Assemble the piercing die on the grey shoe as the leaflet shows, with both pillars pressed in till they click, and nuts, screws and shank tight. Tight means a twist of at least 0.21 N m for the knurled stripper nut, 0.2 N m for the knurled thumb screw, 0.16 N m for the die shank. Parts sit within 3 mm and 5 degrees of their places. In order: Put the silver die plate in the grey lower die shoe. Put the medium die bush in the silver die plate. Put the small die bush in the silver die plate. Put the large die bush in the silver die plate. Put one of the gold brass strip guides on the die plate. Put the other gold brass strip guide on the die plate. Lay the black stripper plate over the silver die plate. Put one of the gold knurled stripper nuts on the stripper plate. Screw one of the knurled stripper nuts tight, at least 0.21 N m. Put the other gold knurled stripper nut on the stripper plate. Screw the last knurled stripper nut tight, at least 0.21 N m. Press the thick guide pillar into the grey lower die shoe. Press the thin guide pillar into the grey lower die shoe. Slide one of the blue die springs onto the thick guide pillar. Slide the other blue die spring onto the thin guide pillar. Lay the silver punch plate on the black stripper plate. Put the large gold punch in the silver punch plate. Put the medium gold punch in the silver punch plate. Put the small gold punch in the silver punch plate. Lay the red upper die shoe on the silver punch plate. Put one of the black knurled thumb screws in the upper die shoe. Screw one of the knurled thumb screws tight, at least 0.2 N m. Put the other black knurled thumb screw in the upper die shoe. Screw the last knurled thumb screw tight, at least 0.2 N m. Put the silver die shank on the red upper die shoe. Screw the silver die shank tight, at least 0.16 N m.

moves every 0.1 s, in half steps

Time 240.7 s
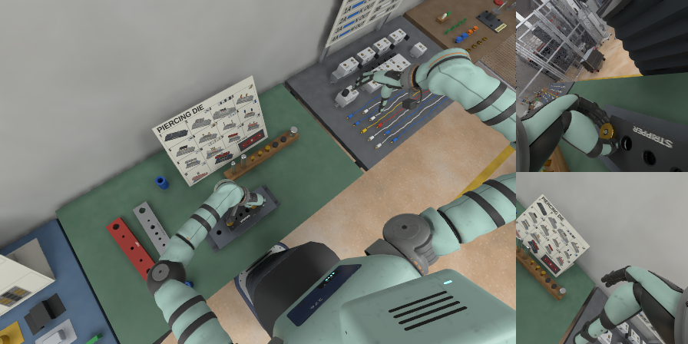C568 R591635360500600500440500580080t513490603i520589604m505590605e658598290 L515728303500600501401500486024t513483604i521448605m506446605e456664241

Li499502500m500501500
Lt501489498i499504498m499506498
Lt502477494i498510496m499511496
Lt503468488i497515493m499516492
Lt503470489i497515494
L496496498500512500500t502470489i497516494m499517493
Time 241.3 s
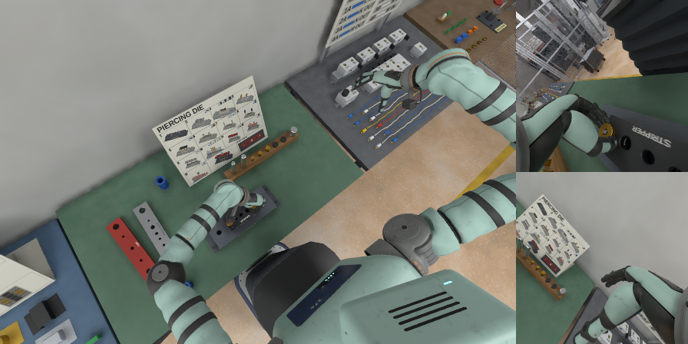C568 R591635360500600500440500580080t513490603i520589604m505590605e658598290 L515728303500600501401500486019t513480604i520449605m506447605e456664241

L494496498500528500500
L492496500500534500500m499517492
L490498502500536502500
L490498502500538502500
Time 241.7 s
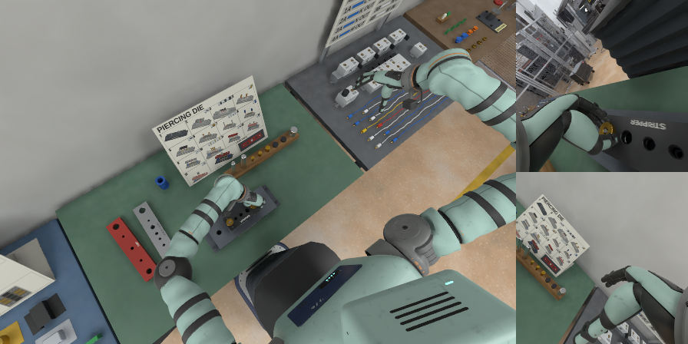C568 R592635360500600500440500580080t513490603i520589604m505590605e658598290 L514728303500600500400500509018t517478604i521448606m505446606e460665245

L492498502500538502500t497473489i496518493m499518491
L492498502500536502500
L494498502500536500500
L496498506502538500500t493476490i497520491m504517491
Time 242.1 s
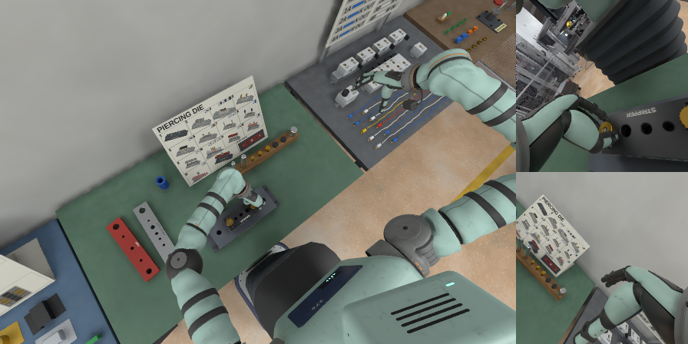C568 R591635359500600500440500580080t513490603i520589604m505590605e658598291 L514728303500600500407500536015t519475603i519446606m499448605e466665249

L498496508502538502500
L498496508500538502500t490477490i498522491m505517491
L498496508500536502500
L496496506500526502500t487476490i496521491m500517491
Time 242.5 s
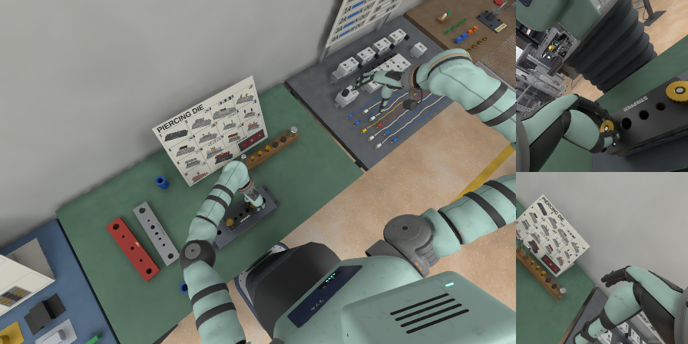C568 R592635360500600500440500580080t513490603i520589604m505590605e658598291 L514728303500600500420500560017t521477604i526448605m508446605e474665254

L494496502t487474489i491517493m497516493
Lm498518491
Lt494476490m502520490
L500498500500500500500t497477491i494519492
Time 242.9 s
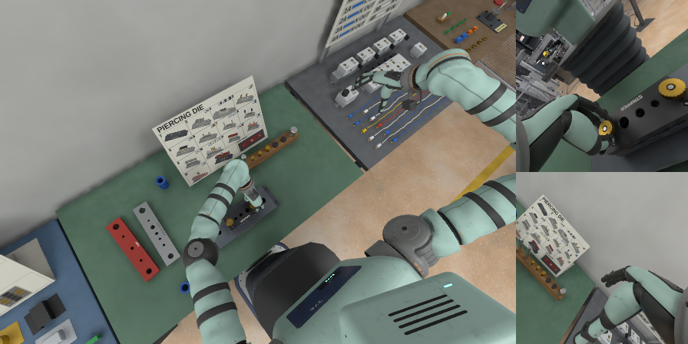C568 R591634359500600500440500580080t513490603i520589604m505590605e658598291 L513728303500600500423500564017t511475603i523446606m501445606e476664255

Li494520492m503522489
Lm505522488
hold
Lt499476490m502519490
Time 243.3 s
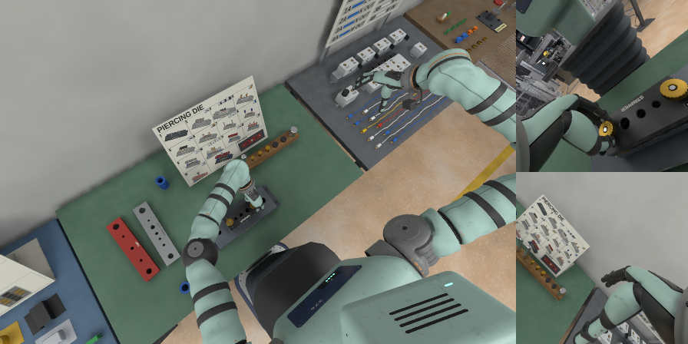C568 R592635360500600500440500580080t513490603i520589604m505590605e658598291 L514728303500600500423500563019t511478604i522447606m505446606e475664255

Lt499474490m499517492
Lt498473489m498515493
Lt505476491i495521491
Lt506482494i496516494m499511495
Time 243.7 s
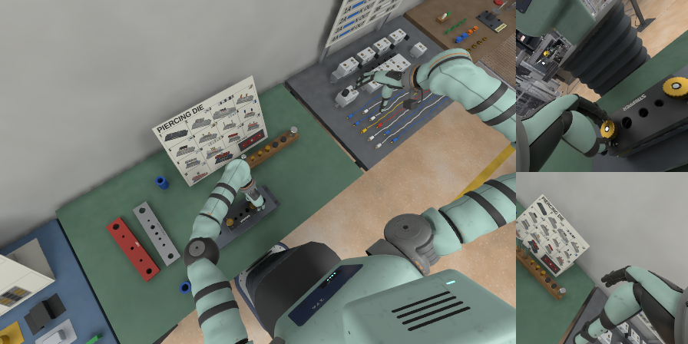C568 R592635360500600500440500580080t513490603i520589604m505590605e658598291 L515728303500600500423500563016t503475602i520446606m507448605e475665255

Lt503494499i500506498m500504498
Lt503503501i505500500m500499500
Lt502504501i503500500m500498500
Lt502505501i501500500m500499500
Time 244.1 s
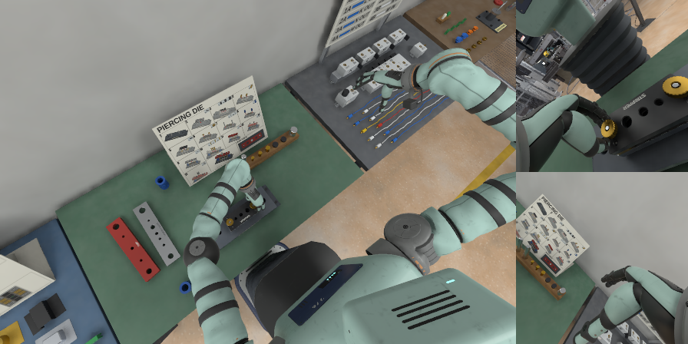C568 R592635360500600500440500580080t513490603i520589604m505590605e658598291 L514728304500600500423500564019t503476602i522443606m507445606e475664255

Lt501504500i500500499m500499499
Lt502506500i499495499m500496499
Lt505506501i499493499m500493499
Lt506504502i498494499m499494500
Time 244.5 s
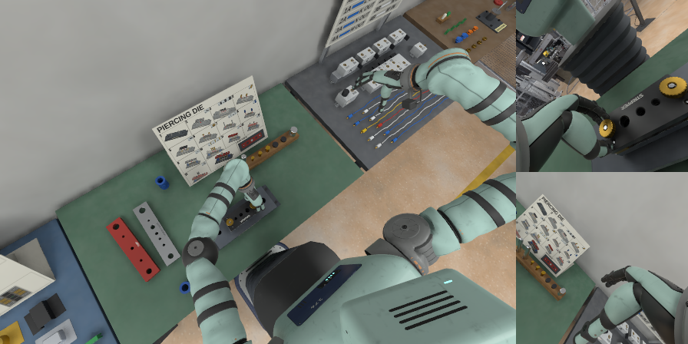C568 R591635360500600500440500580080t513490603i520589604m505590605e658598290 L514728304500600500423500563030t506481603i521439606m507440605e475664255

Lt506502502i499498500m499495500
L502496496500498500500i499501500m499500500
L506496494502484500500
L506496492502466502500t501500500
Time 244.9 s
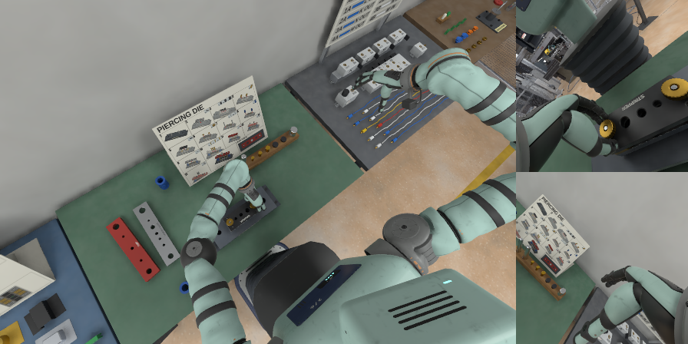C568 R591635360500600500440500580080t513490603i520589604m505590605e658598290 L514728303500600500420500559034t512484605i520437605m506437605e473665254

L502498492502442500500m500501500
L500498494500420498500
L498498496500410498500
L498496496502416498500e442496454
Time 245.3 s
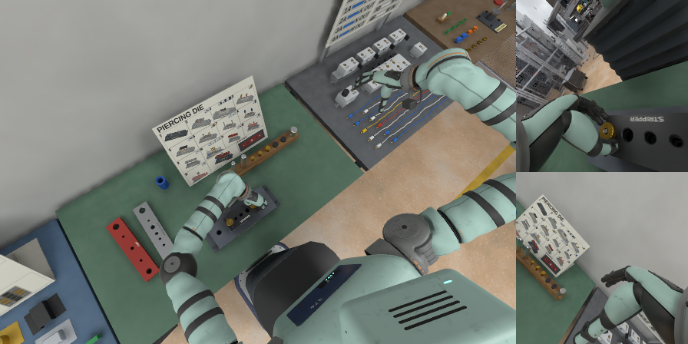C568 R591635360500600500440500580080t513490603i520589604m505590605e658598290 L515728303499600500400499509034t512484605i520437605m506437605e461667245

L500496496502448498500
hold
hold
Lt501497500i500503500m500502500
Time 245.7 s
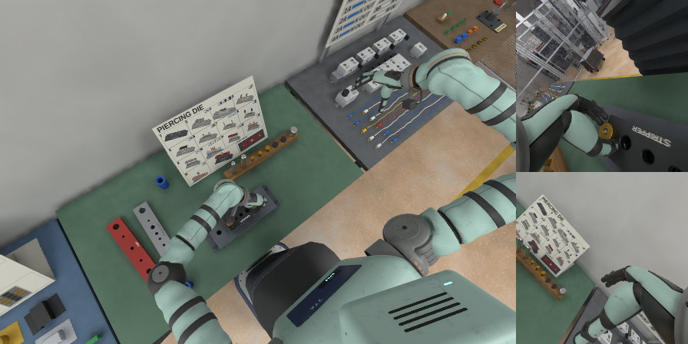C568 R591635360500600500440500580080t513490603i520589604m505590605e658598290 L515728303499600501401499486034t512484605i520437605m506437605e456665241

Lt501494500i500505500m500505500
Li500505500
Lt500500499i500505500m500505500
Lt500501500i500505500m500505500
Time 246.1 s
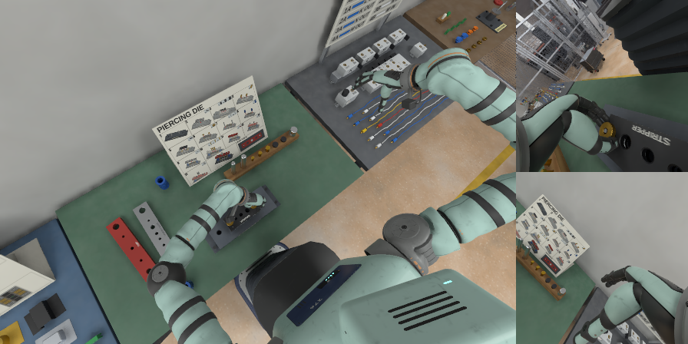C568 R591635360500600500440500580080t513490603i520589604m505590605e658598290 L514728303500600501401500486026t513481605i520443605m506442605e456665241

Li500505500m500505500
L500498498500498500500i500505500m500502500
Li500506500m500499500
Lt501491498i500503499m500503499
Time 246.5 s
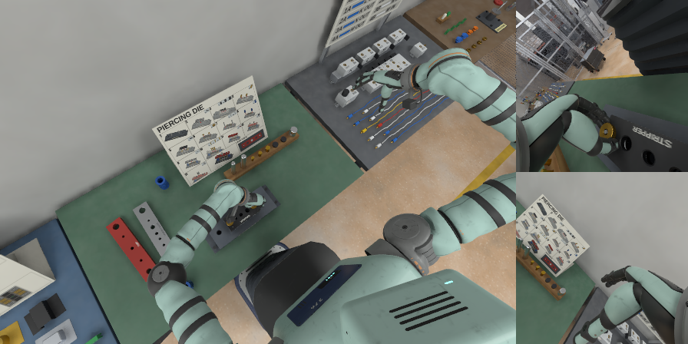C568 R591635360500600500440500580080t513490603i520589604m505590605e658598290 L515728303500600500401500485024t513483605i520447606m506445605e456665241

Lt502479495i499508497m499509497
L498498498500504500500t502479494m499510496
L496496498500516500500t501479494i498510496m499510496
L494496498500528500500t501478493i498511496m500511495
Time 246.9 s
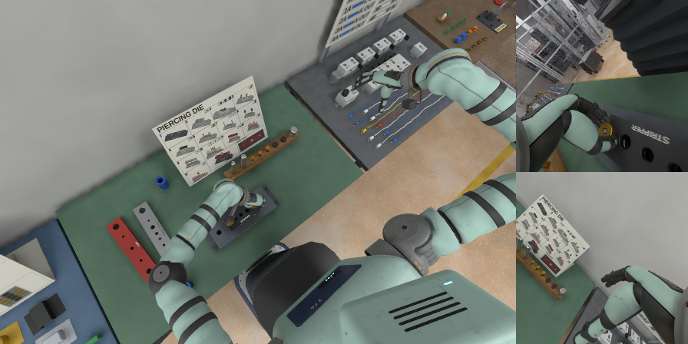C568 R591635360500600500440500580080t513490603i520589604m505590605e658598290 L514728303500600500400500491020t514478604i521448605m505445605e457666241

L494496500500536500500t501478492i497512495m500513494
L492496502500538500500t500476491i497514495m500514494
L492496500500536502500t498473490i497516494m500516493
L494496500502536502500t496473489i497518493
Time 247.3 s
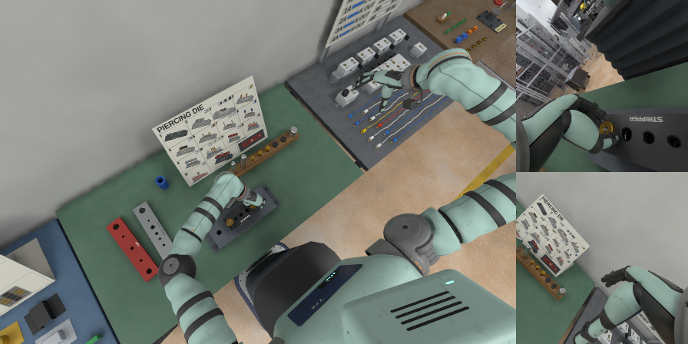C568 R592635360500600500440500580080t513490603i520589604m505590605e658598290 L514728303500600500402500518018t519476604i520446606m505445605e462666246

L494496502502538500500i497519492m500517492
L494496502500538500500t494474489m499516492
L494496500500538502500
L496496500500538502500t493474489i496521492m499515493
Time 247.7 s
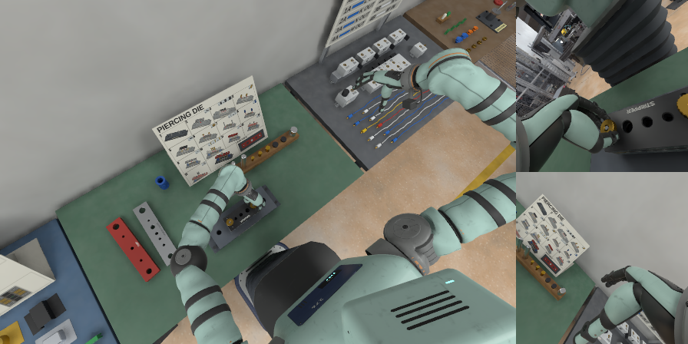C568 R592635360500600500440500580080t513490603i520589604m505590605e658598290 L514728304500600500410500544018t519476604i521444606m504447605e469666251

L496496500500538502500
L496496502500536502500t490475489i497522491
L496496502502524502500
Lt487476490i498524491
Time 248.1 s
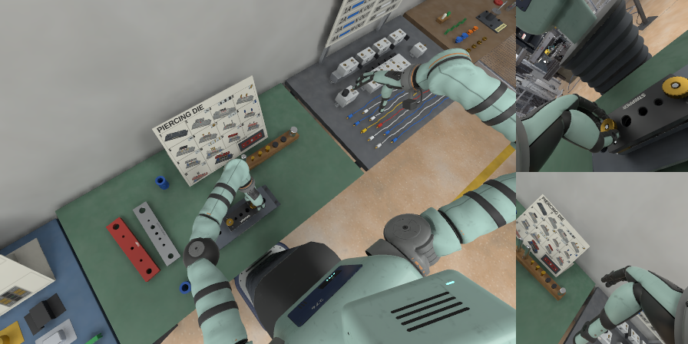C568 R592635360500600500440500580080t513490603i520589604m505590605e658598291 L514728304500600500422500563017t521475604i521442606m503448604e476665255

hold
L496496500t486476489i495523491
L498498498500500500500
Lt500476490i493526490m501515493
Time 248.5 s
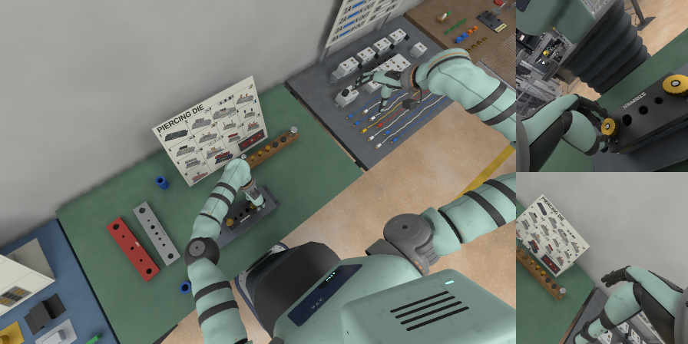C568 R592635360500600500440500580080t513490603i520589604m505590605e658598291 L515728304500600500422500563007t502467600i524445606m504451604e476665255

Lt509484495i492526490
Lt513488496i495520493
Lt512490496i498520492m499512494
Lt511489496i496520493m499513494
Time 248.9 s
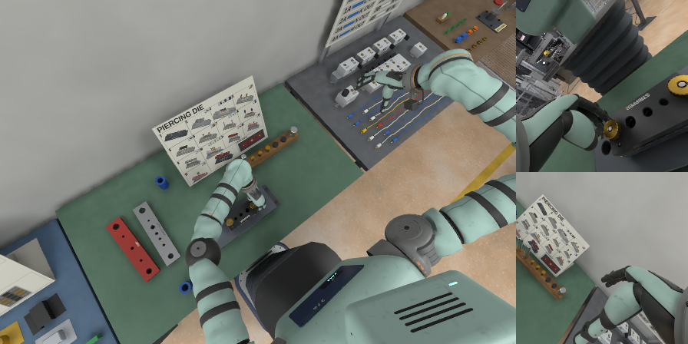C568 R592635360500600500440500580080t513490603i520589604m505590605e658598291 L516728304500600500422500563000t505457597i523448606m506453604e476665255

Lt510489495m499514493
Lt510489495i490520493
Lt510490495i489518493m498514493
Lt509501500i491511496m502506497
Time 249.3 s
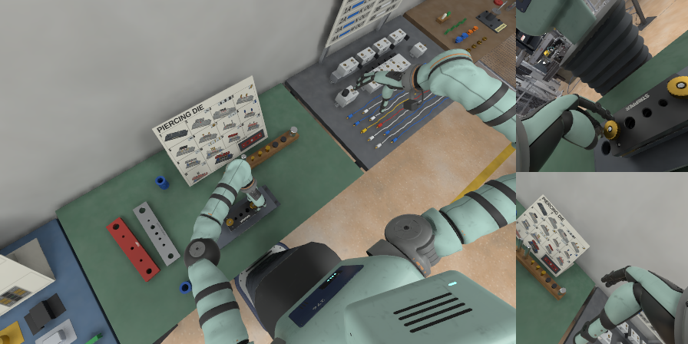C568 R592635359500600500440500580080t513490603i520589604m505590605e658598291 L516727303501600500422500563000t503456597i526450606m501453605e476665255

Lt508517505i494498499m503494500
Lt504527506i497490499m501485501
Lt505530507i498489499m501485502
Lt507533507i499491498m501489501
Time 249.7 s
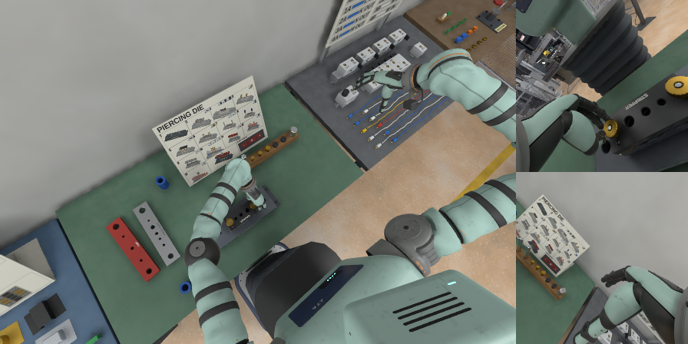C568 R592635360500600500440500580080t513490603i520589604m505590605e658598291 L515727304500600501423500563018t504471600i520441606m504441606e476664255

Lt513525504i499495499
Lt507506501i499499499m501499499
L504496494500496502500t502496500i500501500
L506496490500482502500t498492500
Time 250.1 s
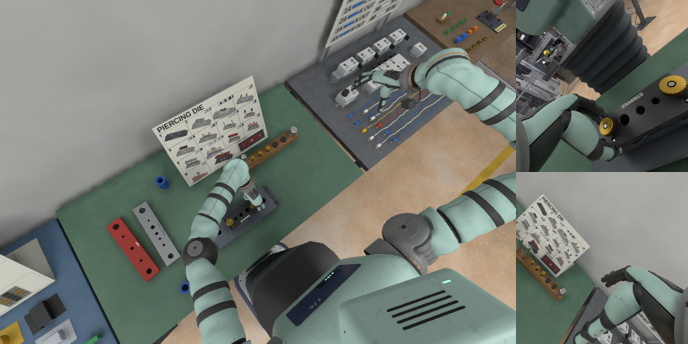C568 R591635360500600500440500580080t513490603i520589604m505590605e658598290 L514728304500600500422499562041t514490604i520436605m505437605e475665255

L504496488500462500500
L500498490502436500500t499497501i500501501
L498498494502418500500
L498498496502410498500t500499500i500501500
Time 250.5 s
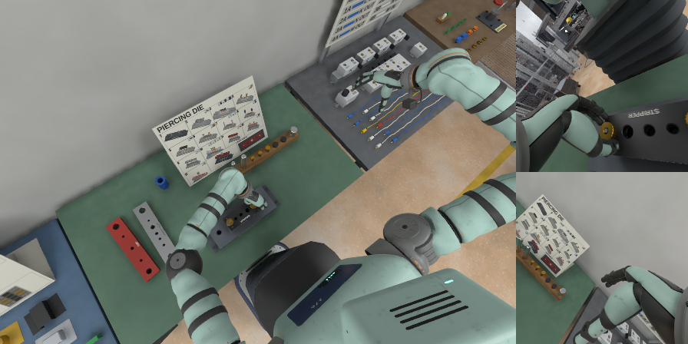C568 R591635360500600500440500580080t513490603i520589604m505590605e658598290 L515728303498600501403498523035t512484605i520437606m505437605e464667247

L500496496502420496500e446498456
L500496496500456496500
L500496498500486498500
L502498498
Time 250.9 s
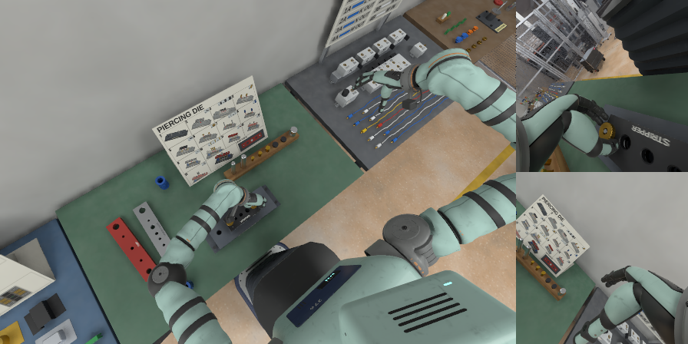C568 R591635360500600500440500580080t513490603i520589604m505590605e658598290 L514728303499600500401499486033t513484604i520438605m505437605e456666241

Lt500496500i500503500m500504500
Lt500495500i500504500m500505500
Li500504500m500505500
Lt500501500i500504500m500505500
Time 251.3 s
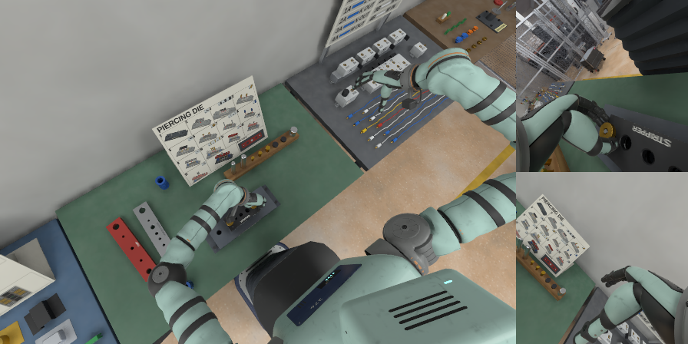C568 R591635360500600500440500580080t513490603i520589604m505590605e658598290 L515728303500600501401500486027t513481605i520442605m505442605e456666240

Li500504500m500505500
Li500504500m500505500
Li500504500m500501500
Li500504500
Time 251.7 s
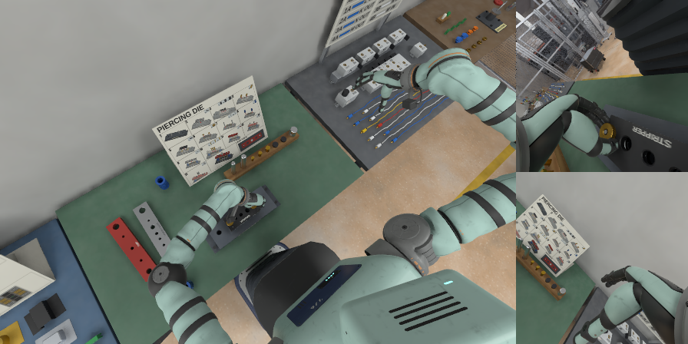C568 R591635360500600500440500580080t513490603i520589604m505590605e658598290 L515728303500600501401500486025t513483605i520446605m505446606e456666240

Li500504500
Lt500496500i500501500m500502499
Lt501487497i499505498m500507497
Lt501483496i498507498m500509497
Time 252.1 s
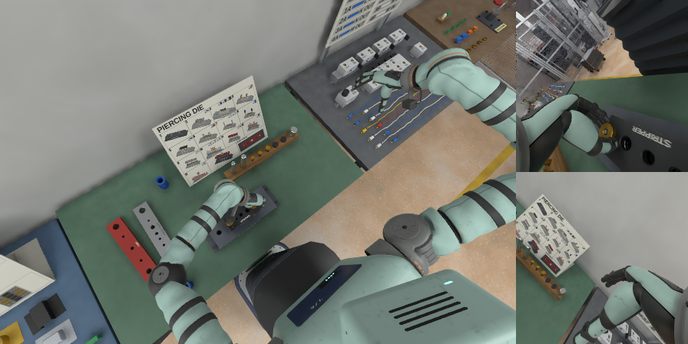C568 R591635360500600500440500580080t513490603i520589604m505590605e658598290 L515728303500600501401500486021t513481604i520448605m506446605e456666240

L498498498500504500500t501481495i498509497m499510496
L496496498500520500500t501479494i498510497m499511496
L492496500500532500500t501478493i498511496m499512495
L492498502500536500500t501476492i498513495m500514494
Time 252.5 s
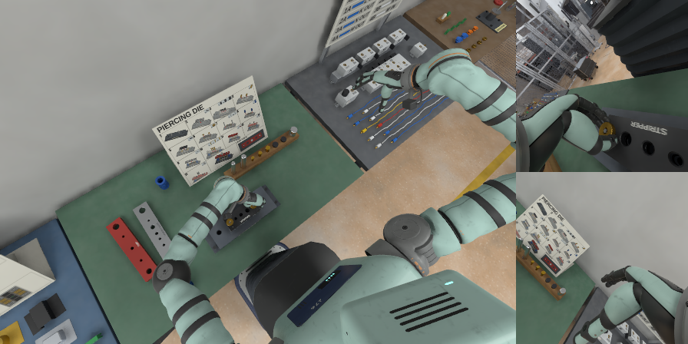C568 R592635360500600500440500580080t513490603i520589604m505590605e658598290 L514728303500600500400500502019t516478604i520447606m505446605e458667242

L490498502500538502500t500474490i498515493m500516492
L492496502500538502500t498473489i498517493m500517492
L494496502500538502500
L494498502502538500500t494475490
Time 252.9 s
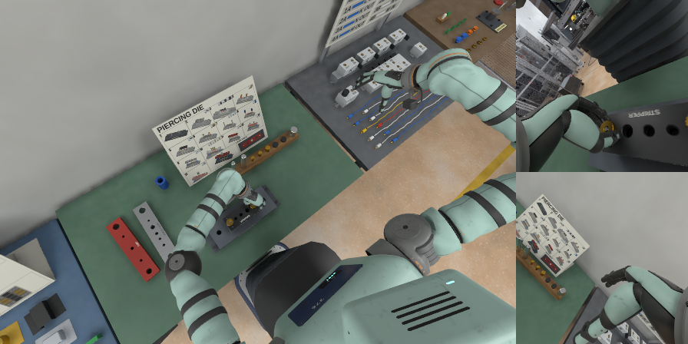C568 R592635360500600500440500580080t513490603i520589604m505590605e658598291 L514728303500600500405500530017t522476603i521446605m506446605e464667247

L494496502502540500500t491475490
L494496502500540502500
L494498502500534502500
L494498500500520502500t490475490i495521492m499514493
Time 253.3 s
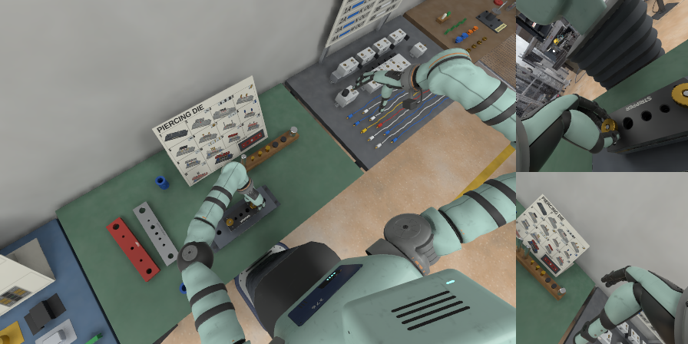C568 R592635360500600500440500580080t513490603i520589604m505590605e658598291 L514728304500600500415500552018t521476604i522444606m506448605e472666252

hold
Lt488475490
hold
L498498498500500500500t487475489
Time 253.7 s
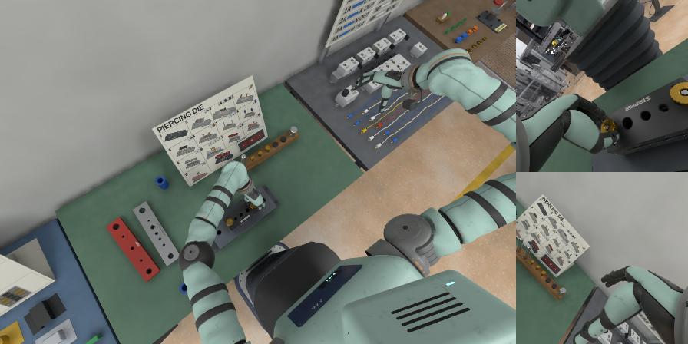C568 R591635360500600500440500580080t513490603i520589604m505590605e658598291 L514728304500600500415500553018t520477604i519444606m505448605e473666253

hold
hold
Lt486474489
Lt499478491m499512494
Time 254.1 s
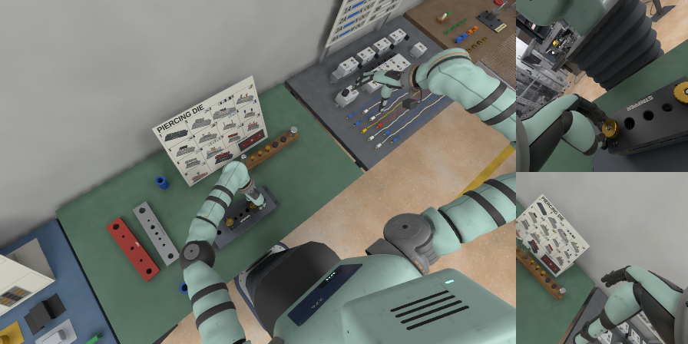C568 R592635360500600500440500580080t513490603i520589604m505590605e658598290 L516728304501600500415501553000t501462598i519447605m506453603e473666253

Lt513485494i499517494
Lt512491497i499519493m499512495
hold
Lt510494499i497516494m499510495
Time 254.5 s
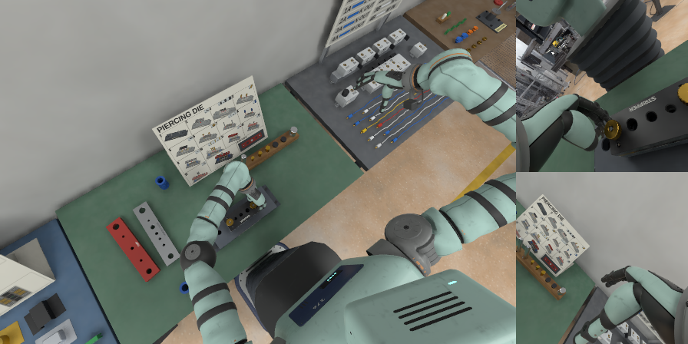C568 R592635360500600500440500580080t513490603i520589604m505590605e658598291 L516728304501600500415501553000t506457597i523449605m508453604e473666253

Lt507508504i497506498m498500499
Lt504524507i498493500m498487502
Lt504531507i500486500m500481502
Lt506536507i500485499
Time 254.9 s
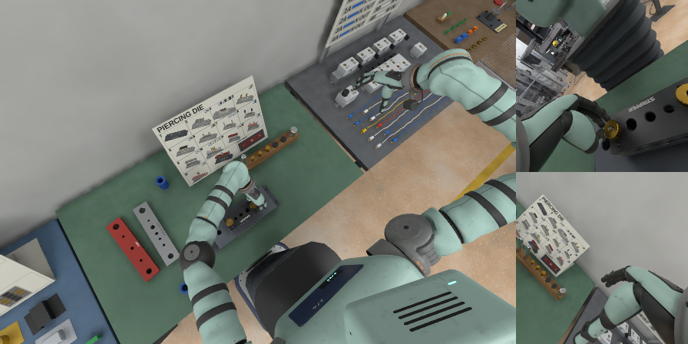C568 R592635360500600500440500580080t513490603i520589604m505590605e658598291 L515727304501600500415500553015t504467599i521440606m506439606e473666253

Lt509537506i498490500m499491500
Lt512525502i498497500
Lt504503501i499500500
L504496494t500493501
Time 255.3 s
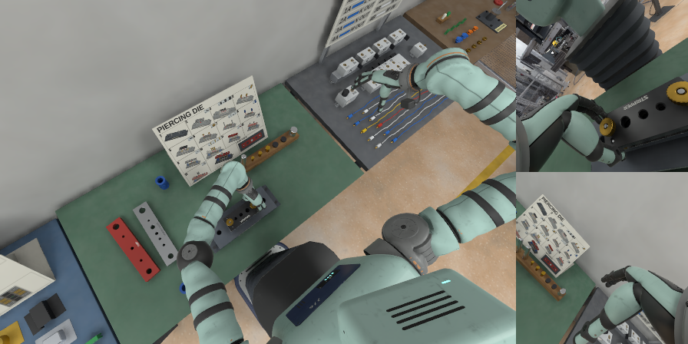C568 R591635360500600500440500580080t513490603i520589604m505590605e658598290 L514728304500600500415500553049t515495604i520434605m505434606e473666253

L504496490502502502500
L502496490502484502500
L500496492500444500500t499497500
L498498494500412498500
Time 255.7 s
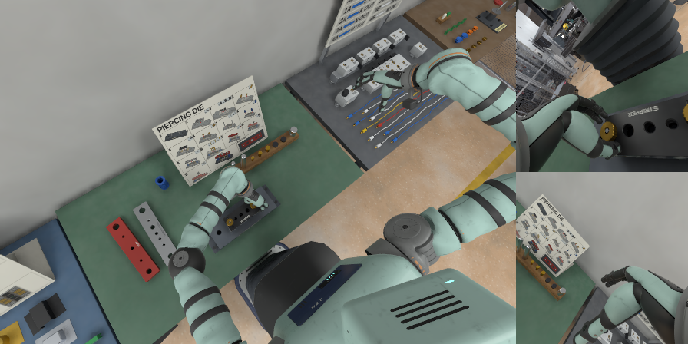C568 R591635360500600500440500580080t513490603i520589604m505590605e658598290 L515728303499600500404499528042t513488605i520434605m505434606e467667249

L496498496502402500500
L498496496502420498500
L502496496502460496500e476496480
hold
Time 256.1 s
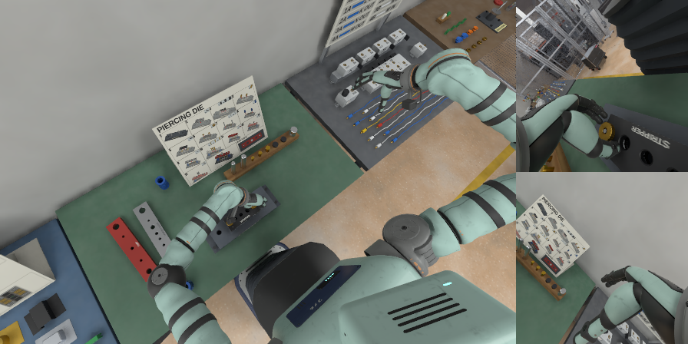C568 R591635360500600500440500580080t513490603i520589604m505590605e658598290 L514728303499600501402499483041t513487605i520434605m505434606e456667240

L502496500500498500500
hold
hold
L496480496
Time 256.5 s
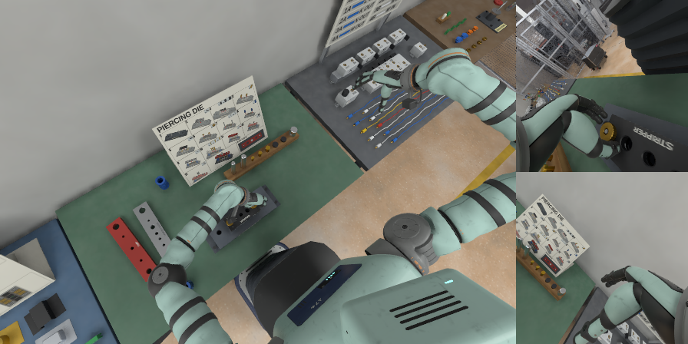C568 R591635360500600500440500580080t513490603i520589604m505590605e658598290 L515727303499600500402499482041t513487605i520434605m505434606e456667240

L496460500500498500500t500498500i500502500m500502500
L496440516500490500500t500494499i500503500m500504499
L494430534500478500500t500498500i500502500m500502500
L490438546500470500500t500493499i500504500m500504499
